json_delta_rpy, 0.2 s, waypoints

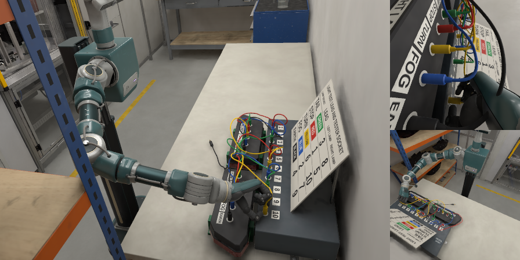R 706 -412 96, 74 -22 -63, 40 90 16, 12, tips 18 27 107, 18 66 107, 6 43 72, -10 40 64, -22 40 56. Base. Camera 732 -1020 788, -28 79 -55, 96 27 -10

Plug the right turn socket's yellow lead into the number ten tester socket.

{"arm": {"position": {"x": -21.7, "y": 6.7, "z": 16.5}, "rotation": {"roll": 3.8, "pitch": 8.2, "yaw": 1.8}, "grip": 0.12, "thumb": {"thumb_x": 0.0, "thumb_y": 1.4, "thumb_z": -0.9}, "index": {"index_x": -0.8, "index_y": -0.2, "index_z": 1.0}, "middle": {"middle_x": 0.4, "middle_y": 0.1, "middle_z": 2.4}, "ring": {"ring_x": 0.0, "ring_y": 0.0, "ring_z": 3.2}, "little": {"little_x": 0.0, "little_y": 0.0, "little_z": 1.9}}, "base": {"forward": 0.1, "left": 0.0, "turn_left": 0.0}}
